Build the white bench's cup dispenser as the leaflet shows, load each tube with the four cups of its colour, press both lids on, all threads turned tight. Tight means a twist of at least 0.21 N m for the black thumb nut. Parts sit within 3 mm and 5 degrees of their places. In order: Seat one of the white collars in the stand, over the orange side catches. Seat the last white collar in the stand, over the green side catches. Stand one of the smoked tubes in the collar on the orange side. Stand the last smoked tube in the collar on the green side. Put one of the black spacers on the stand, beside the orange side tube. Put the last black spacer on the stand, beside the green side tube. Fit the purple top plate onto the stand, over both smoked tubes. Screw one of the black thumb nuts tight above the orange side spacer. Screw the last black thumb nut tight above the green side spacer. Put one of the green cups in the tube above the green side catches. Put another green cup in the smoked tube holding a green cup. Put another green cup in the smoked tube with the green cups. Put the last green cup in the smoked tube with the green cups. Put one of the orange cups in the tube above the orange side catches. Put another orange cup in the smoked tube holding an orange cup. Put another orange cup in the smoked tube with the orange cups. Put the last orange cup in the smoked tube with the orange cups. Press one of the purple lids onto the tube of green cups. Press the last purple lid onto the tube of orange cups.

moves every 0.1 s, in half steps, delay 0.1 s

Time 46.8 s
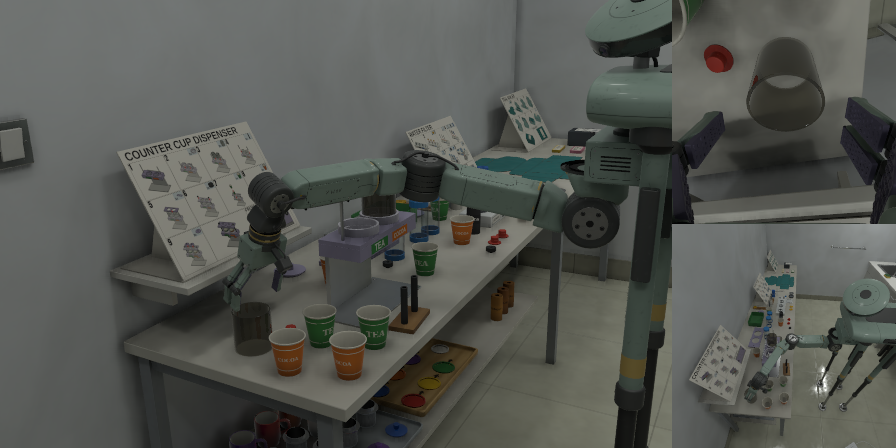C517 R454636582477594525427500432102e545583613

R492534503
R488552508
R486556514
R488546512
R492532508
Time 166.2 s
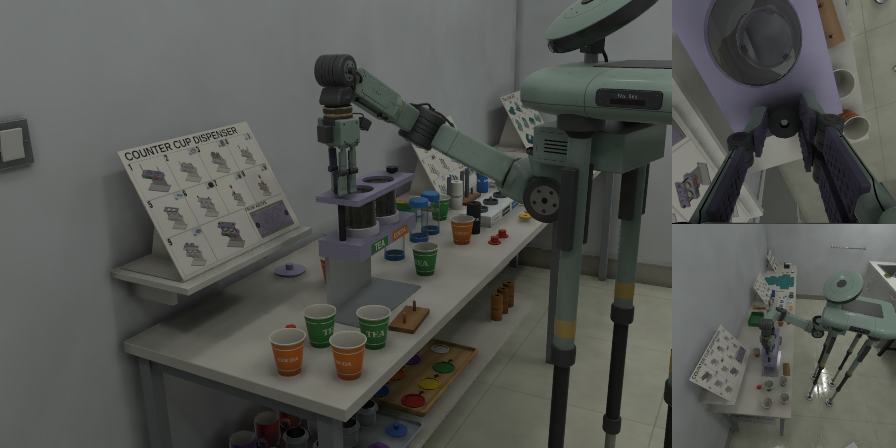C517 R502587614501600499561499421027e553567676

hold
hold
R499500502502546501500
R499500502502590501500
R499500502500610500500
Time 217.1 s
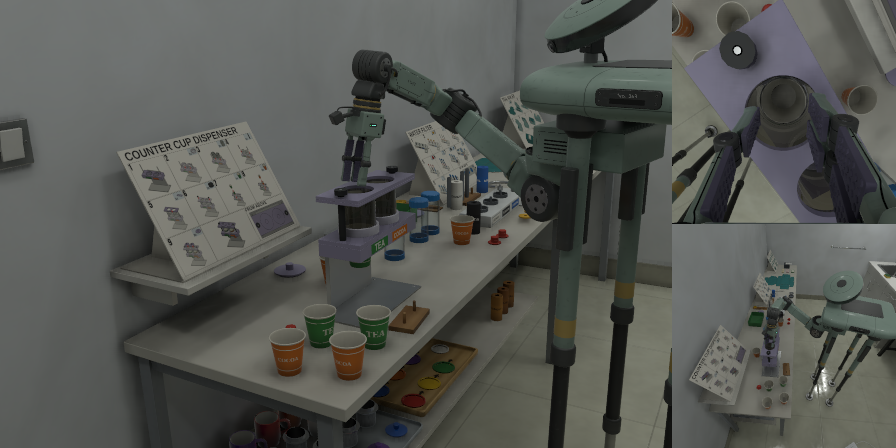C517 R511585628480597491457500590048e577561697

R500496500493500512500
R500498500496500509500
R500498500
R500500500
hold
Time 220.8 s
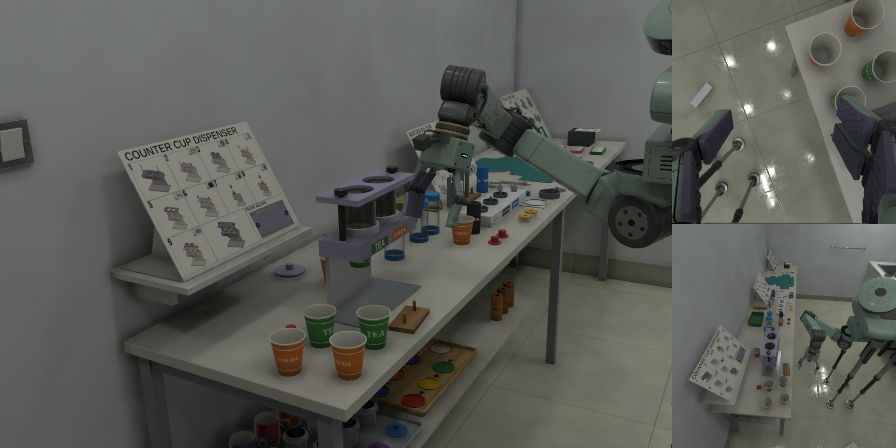C517 R543589554474594479438500579090e597566642

R464576550501506498500
R463578552503506499500
R463580552502506501500
R463582552500504500500
R464578550500504500500
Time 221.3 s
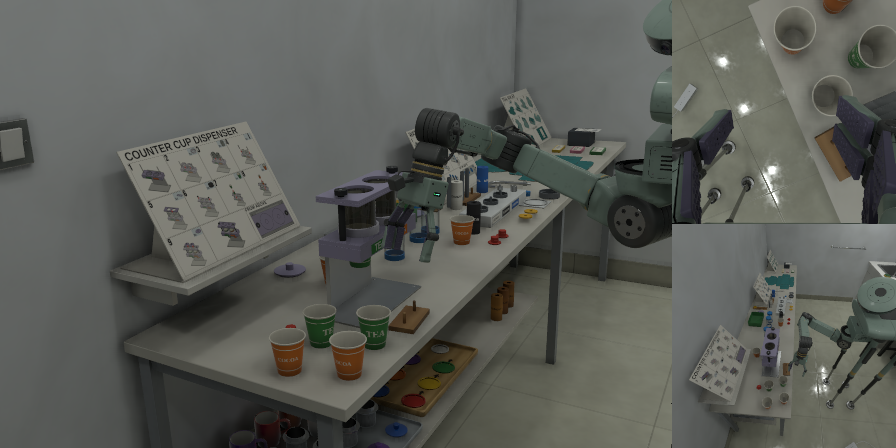C517 R534610568474595482443500582090e600578650

R463578554e509554521
R465576553500504500500
R467574549501504498500
R470564542
R479552526
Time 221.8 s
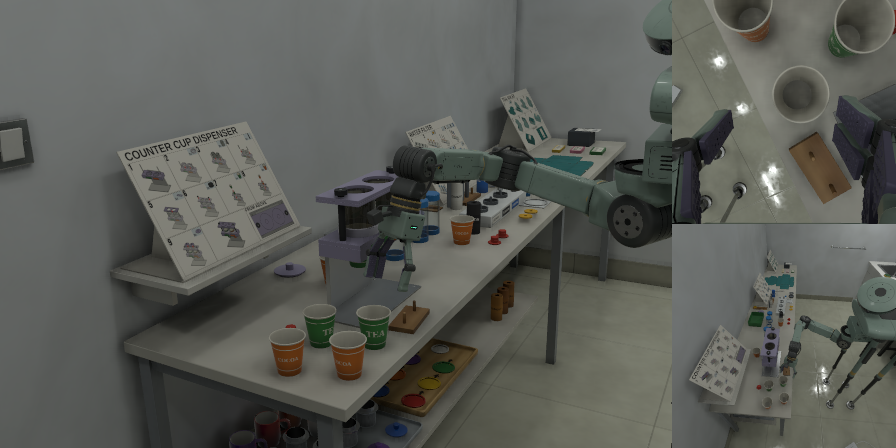C517 R523632583475595483446501584090e602591655

R485536511
R493520501
R498506499
hold
hold
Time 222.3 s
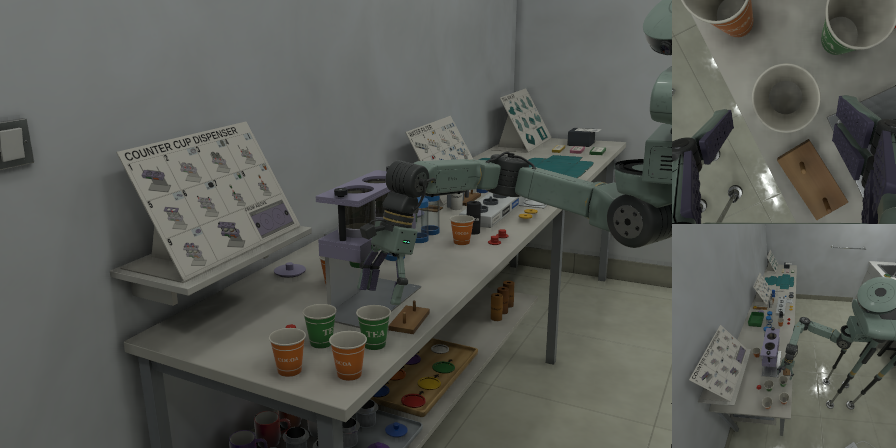C517 R521639585475595483446501584090e602595655

R493512497
R485526494
R482540492
R483542493501500503500
R490536494
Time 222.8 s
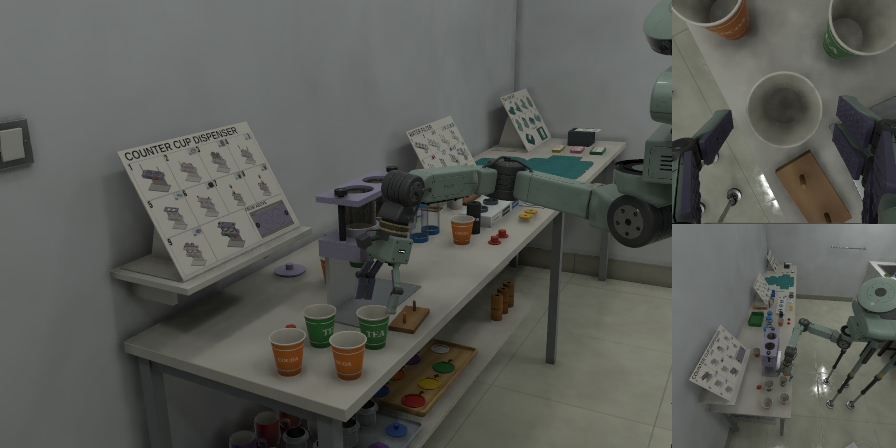C517 R518645584475595483446500584090e600597654

R493526495
R497514497
hold
hold
R500498500500500500472
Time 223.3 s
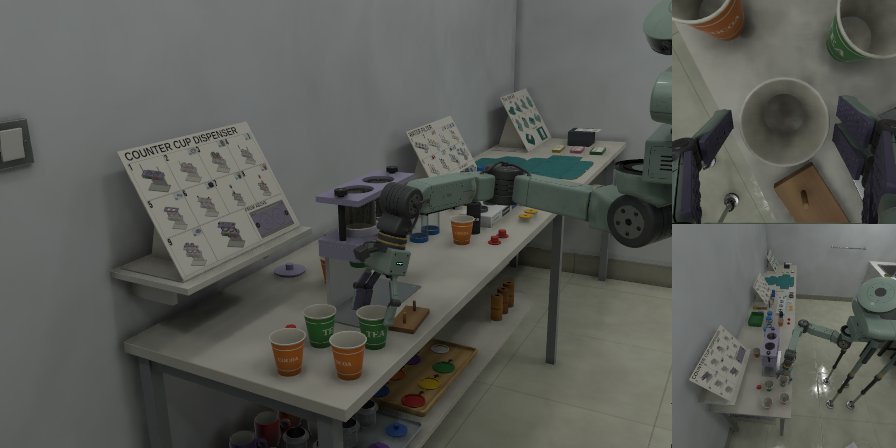C517 R517649583474595483446500584090e599600653

hold
hold
hold
hold
hold
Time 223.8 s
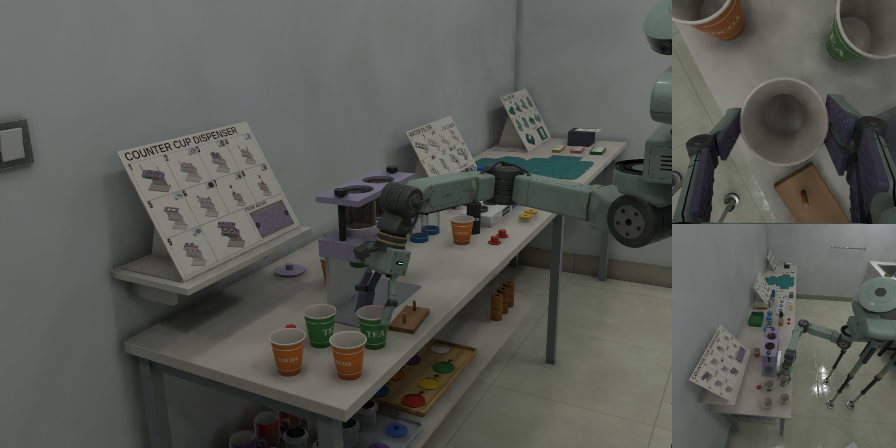C517 R517649583474595483446500584071e599600653

hold
hold
R500502500
R500502500500500500503
hold
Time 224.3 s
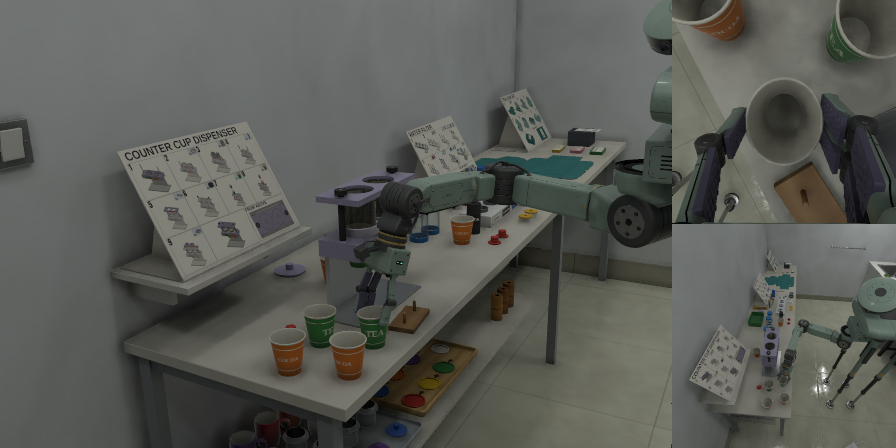C517 R517649583474595483446500584064e599600653

hold
hold
hold
hold
R505480504
R510458508
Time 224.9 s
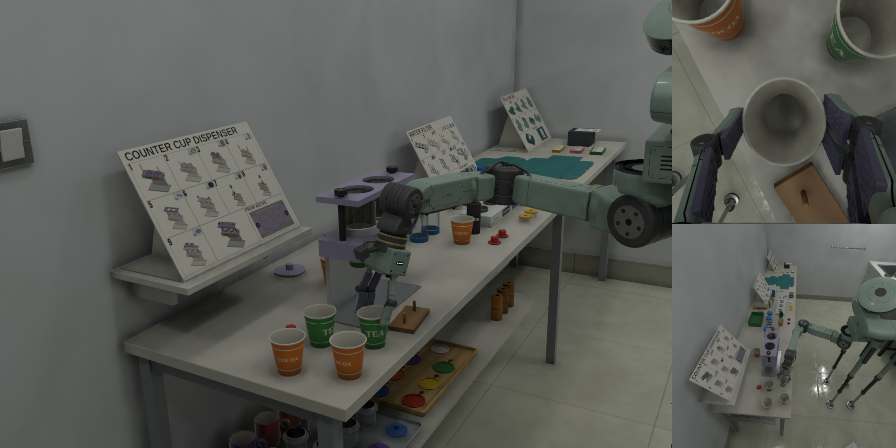C517 R517649583474595483446500584068e599600653

R516432513
R520416519
R522406526500498500500
R523400529500496500500
R520402530501496498500
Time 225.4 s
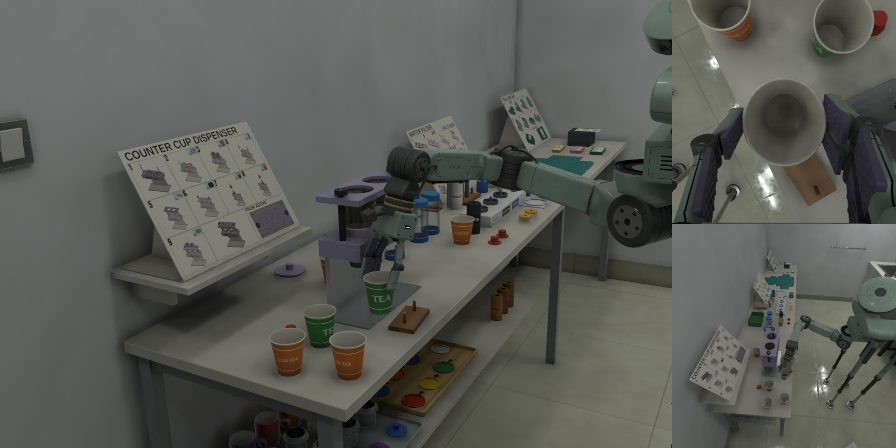C517 R521629588473595483445499584068e604591656

R517400531501496498500e516460502
R519400532e515460500
R519402532500496500500
R517398533500496500500
R513400536
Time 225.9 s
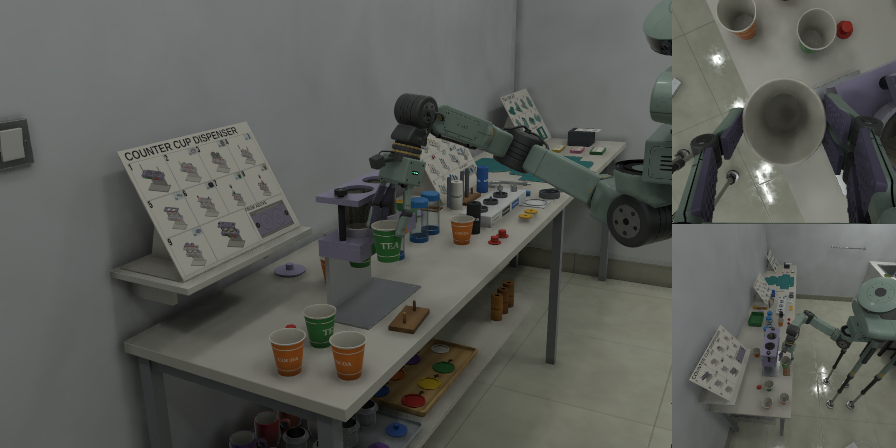C517 R527602596474595482442499581068e609580657

R513404538501498498500
R509404541
R501408546500498500500
R490412554
R471438564500498500500
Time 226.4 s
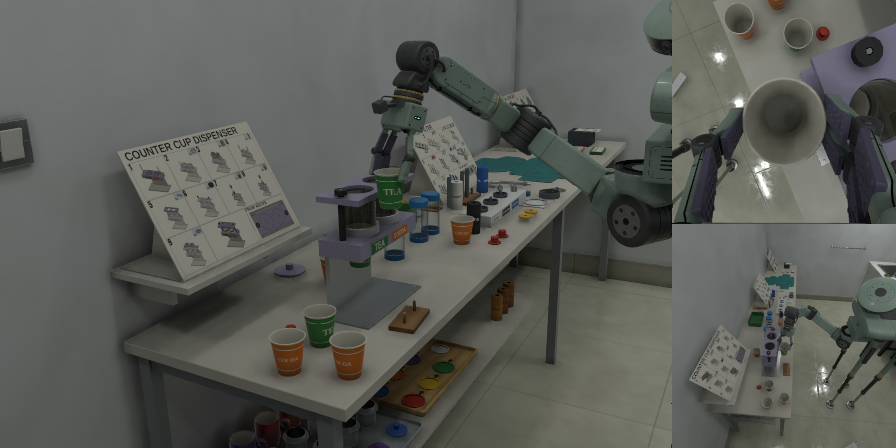C517 R528576607474595481441500580068e612568654

R451462573
R436492575502498501500
R434508570502498501500
R444516557
R458516539
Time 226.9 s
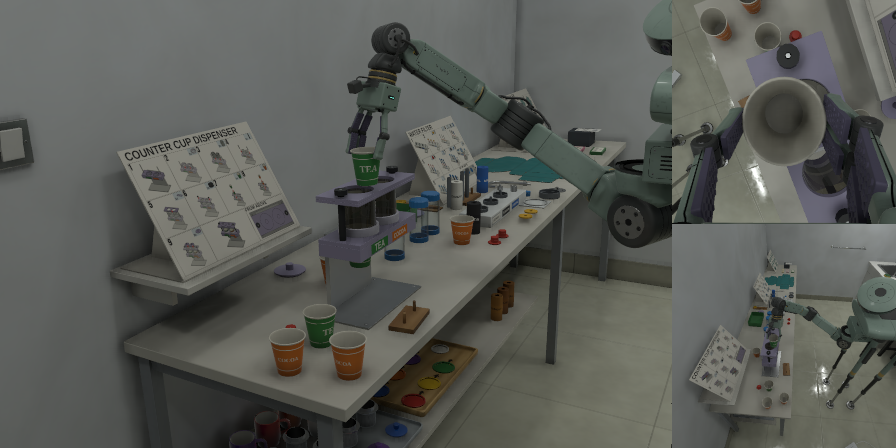C517 R515570625475595480439501579068e605563647

R478510521
R491506507
hold
hold
hold
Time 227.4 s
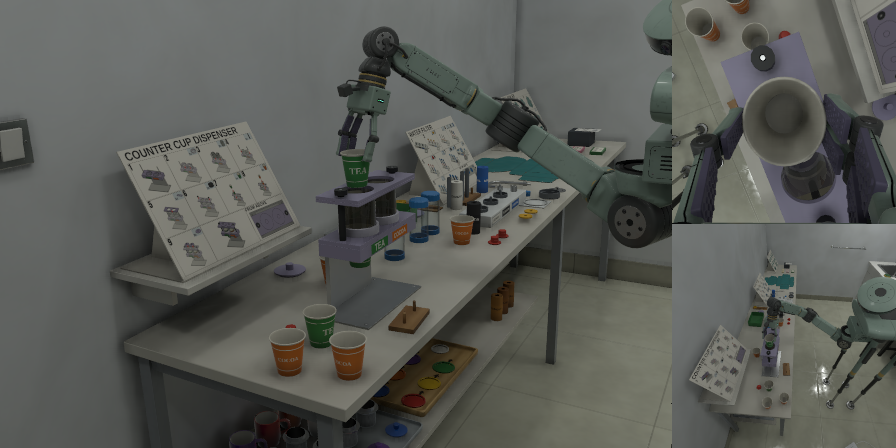C517 R511572629475595481439500579068e602564644

hold
R499500502
hold
hold
R500500500500498500500
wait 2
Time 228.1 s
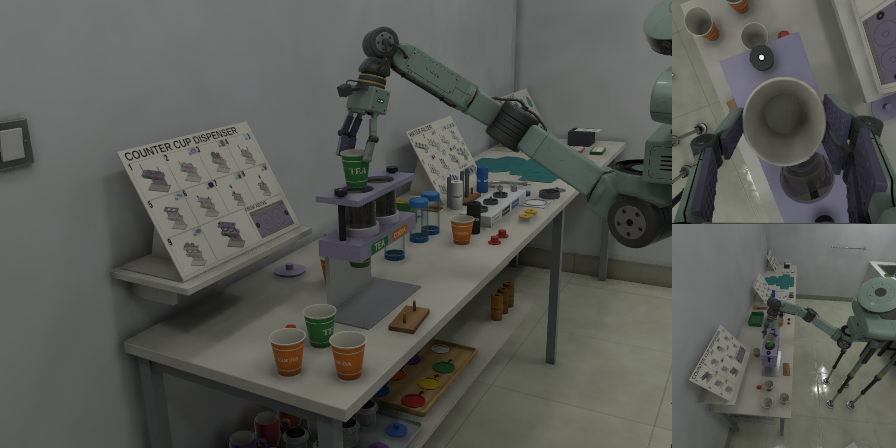C517 R511572629475595481439499579068e602564644

R499520497
R500540496
R501552498
R500552500
R502548501
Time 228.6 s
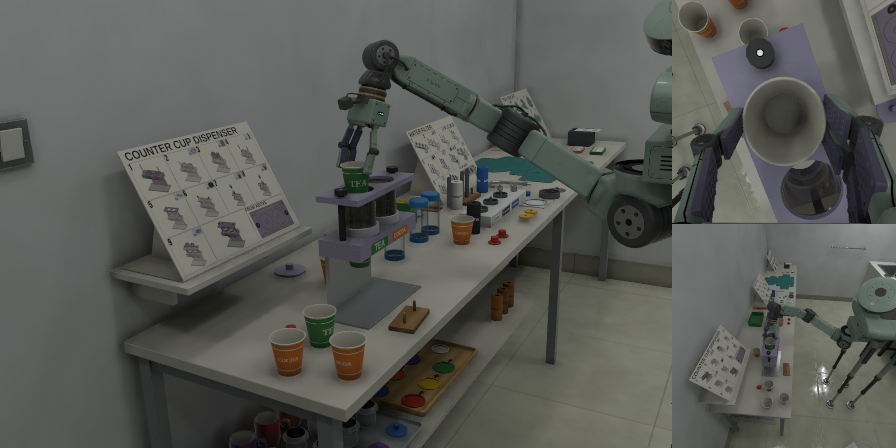C517 R511580629475595481438499579068e603568648

R500540500
R500524500
R500508500
hold
hold
hold
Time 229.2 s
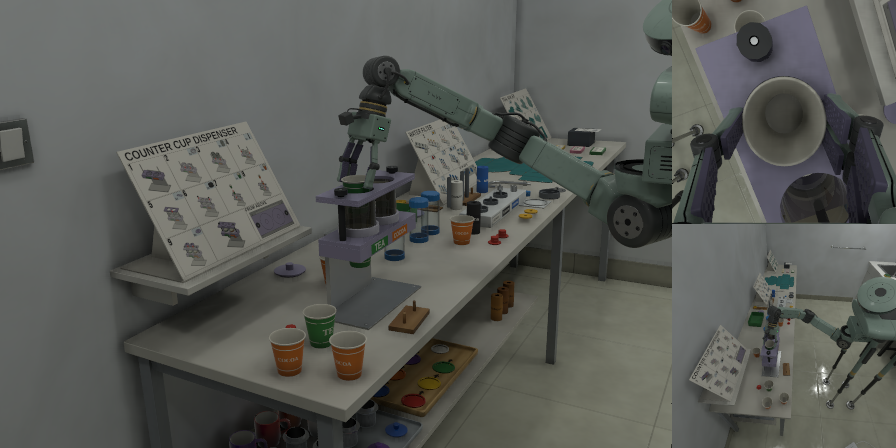C517 R511587629475595481438500579068e605572651

R500500500500500500516
hold
hold
hold
hold
hold
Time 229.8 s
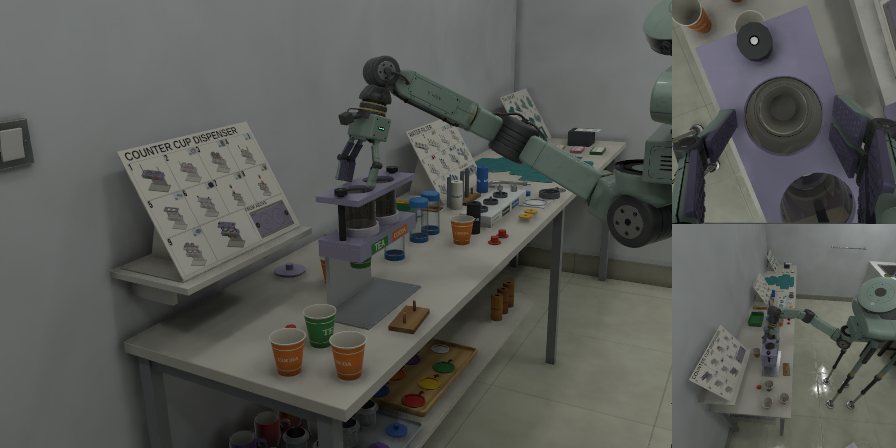C517 R511587629475595481439500579084e605572651

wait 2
R493488491500504500500
R483476478500508500500
R463472452500516500500
R447478435500524500506
R438488420500528500500
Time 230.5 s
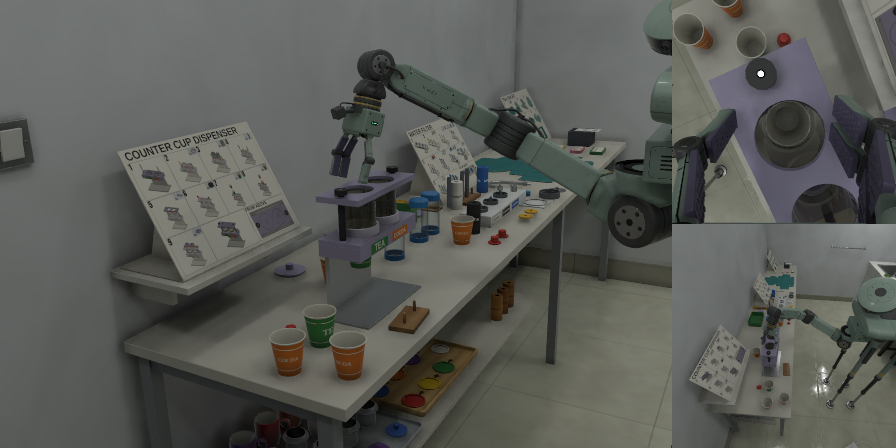C517 R506583622473595483445500584084e601569647

R438496414500528500500
R440508410502526501500e445496434
R443520412502524501500
R453544420499526502500
R464564431499528502500
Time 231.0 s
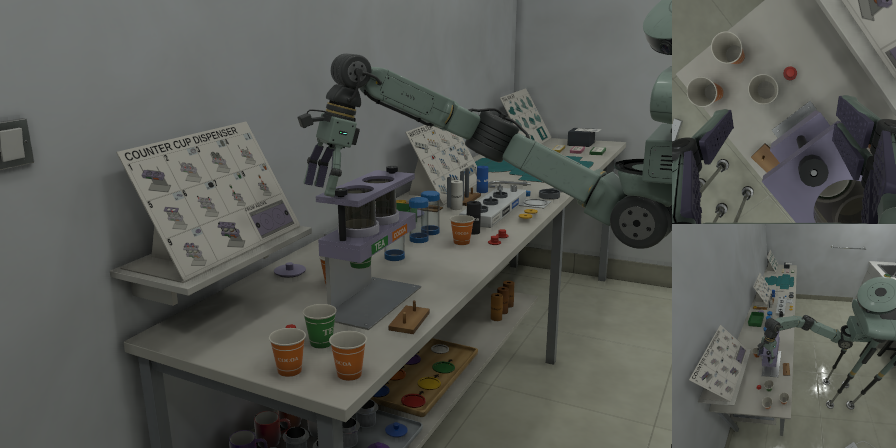C517 R490584599471595490467500594090e587566629

R480584449499532502500
R493596458500536500500
R506604474500538500500
R511602483499536502500
R515608489499536502500
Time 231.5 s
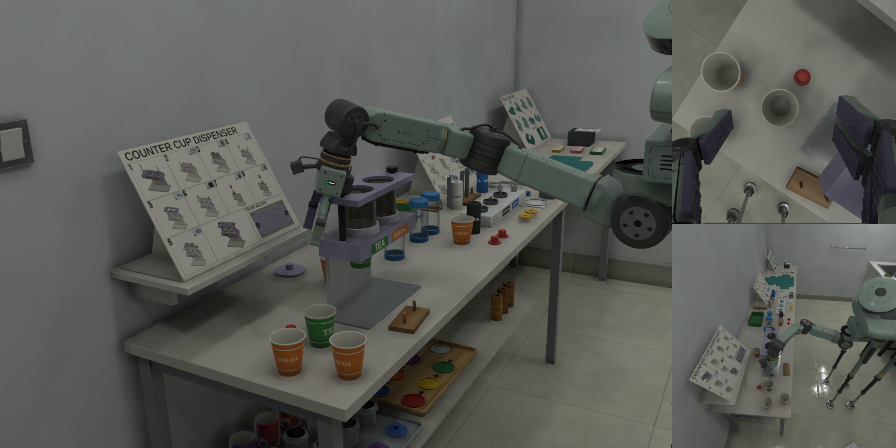C517 R487608588469595500498499600090e583574628

R515604489498536499500
R515598489498532499500
R515592491500530500500
R506572496500520500500
R498546499498510499500
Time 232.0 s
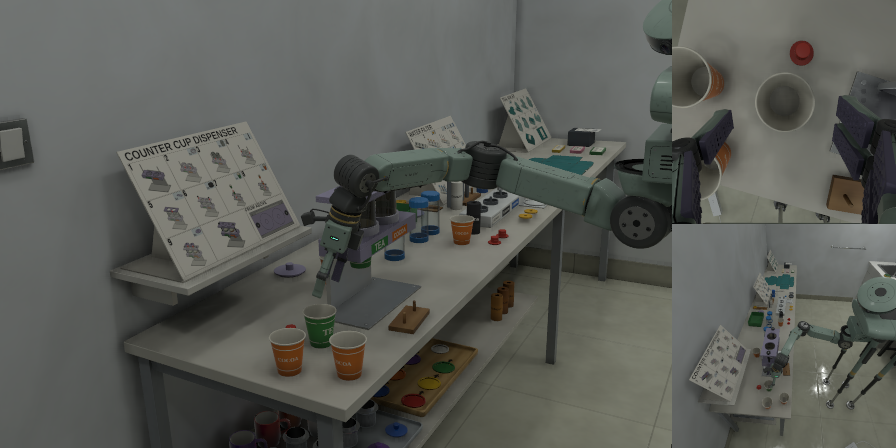C517 R491634585470595509528500596090e583583633

R497522501
R500508500500500500500
R500500500
hold
R500500500
R497512503
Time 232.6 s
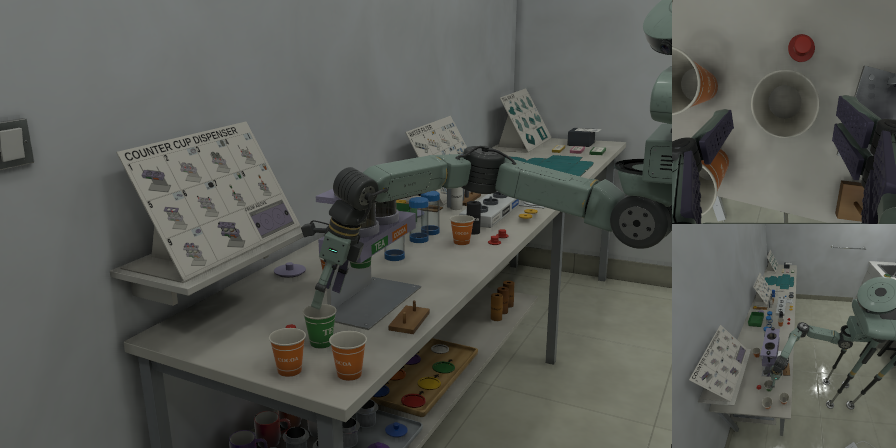C517 R491639585470595509530500595090e582586633

R494526504
R489538506501500498500
R487542505
R488538504
R493528501
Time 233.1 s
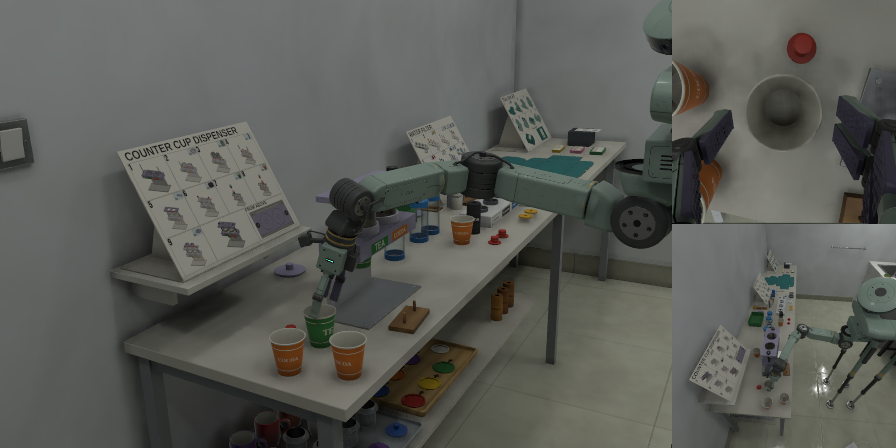C517 R489646586471595509530500595090e581589632

R497512501
R499504502
hold
R500500500500500500472
hold
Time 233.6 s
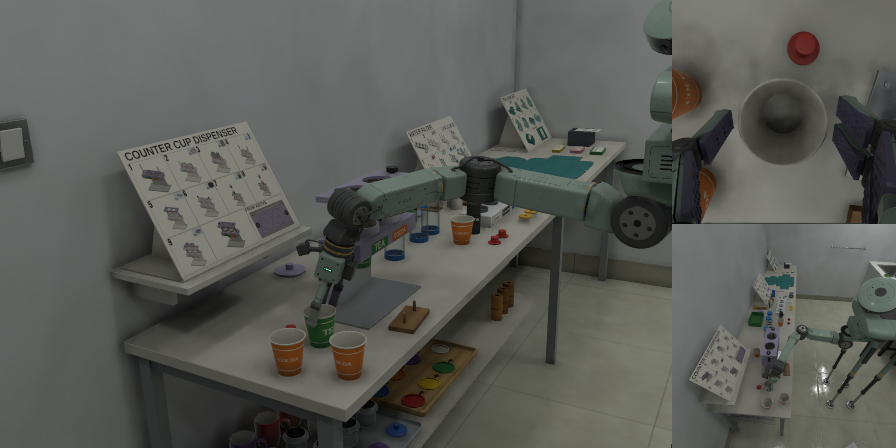C517 R488649587471595509530500595090e580591632

hold
hold
hold
hold
hold
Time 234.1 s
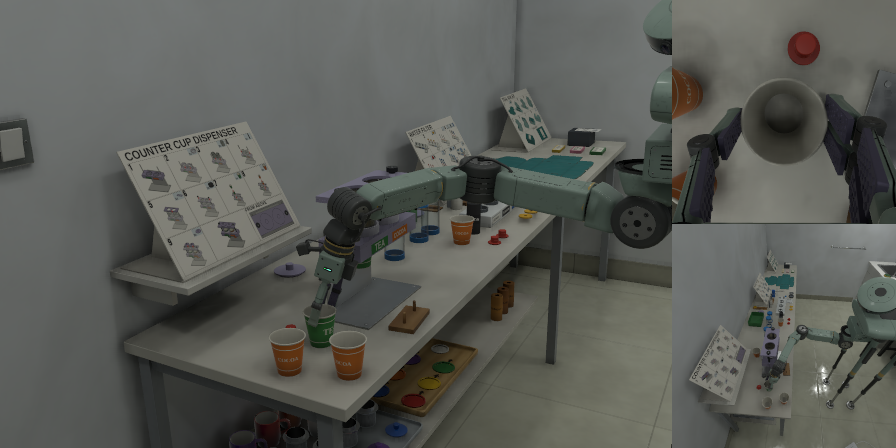C517 R488649587471595509530500596071e580591632

hold
hold
R500502500500500500503
hold
hold
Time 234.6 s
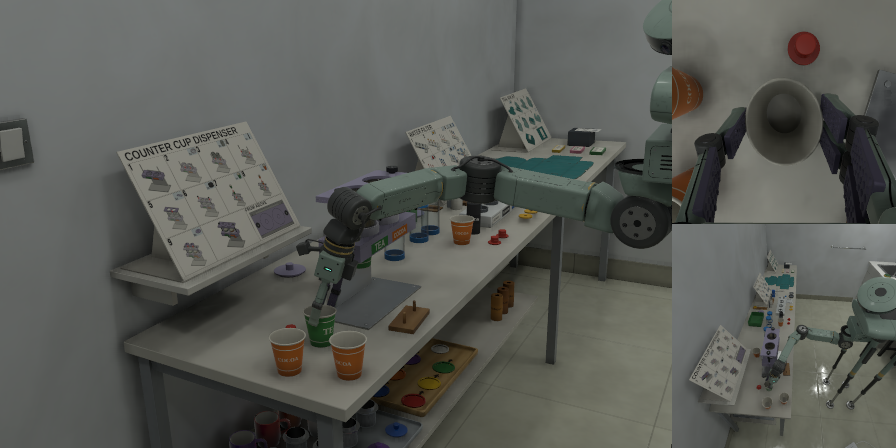C517 R488649587471595509530500596063e580591632

hold
hold
hold
hold
hold
R505478498
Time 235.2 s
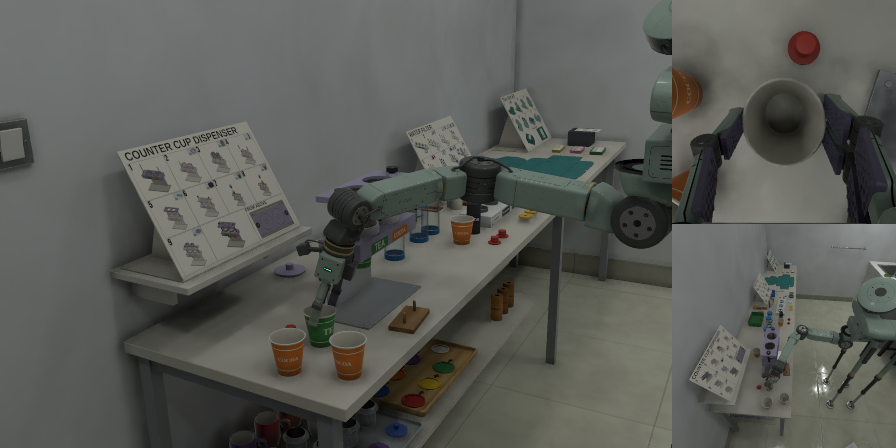C517 R488649587471595509530500596068e580591632

R512454496
R519426495500492500500
R525406493500484500500e515462511
R524394495500474500500
R521390496500468500500
